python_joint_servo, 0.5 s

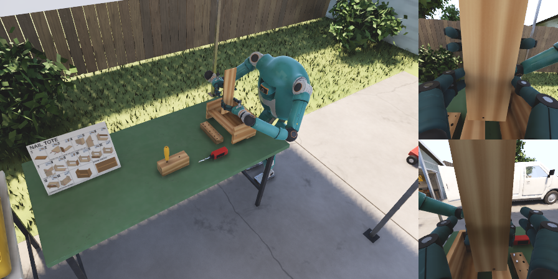R joints 57 32 -4 103 110 -66 46, 502 -20 308, 3 100 1, 100 -3 -1, 112, tips 0 -65 145, 12 64 147, -12 64 147. L joints 56 42 -20 99 126 -54 28, 503 7 246, -1 -100 1, -100 1 0, 78, tips 0 49 145, 12 -46 146, -12 -46 146. Torso joints 423. Base. Camera 1506 1246 1359, -42 -60 -68, -84 53 5
right.servo_j([0.990, 0.558, -0.068, 1.796, 1.916, -1.144, 0.802])
right.gripper.move(0.112)
right.move_thumb(0.000, -0.065, 0.145)
right.move_index(0.012, 0.064, 0.147)
right.move_middle(-0.012, 0.064, 0.147)
left.servo_j([0.974, 0.728, -0.356, 1.722, 2.190, -0.949, 0.489])
left.gripper.move(0.078)
left.move_thumb(0.000, 0.049, 0.145)
left.move_index(0.012, -0.046, 0.146)
left.move_middle(-0.012, -0.046, 0.146)
torso.move(0.423)
base.move(0.000, 0.000, 0.000)

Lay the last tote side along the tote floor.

right.servo_j([1.001, 0.545, -0.086, 1.798, 1.898, -1.128, 0.811])
right.gripper.move(0.105)
right.move_thumb(0.000, -0.059, 0.145)
right.move_index(0.012, 0.060, 0.147)
right.move_middle(-0.012, 0.060, 0.147)
left.servo_j([0.974, 0.728, -0.356, 1.723, 2.191, -0.948, 0.490])
left.gripper.move(0.063)
left.move_thumb(0.000, 0.002, 0.132)
left.move_index(0.012, -0.007, 0.137)
left.move_middle(-0.012, -0.007, 0.139)
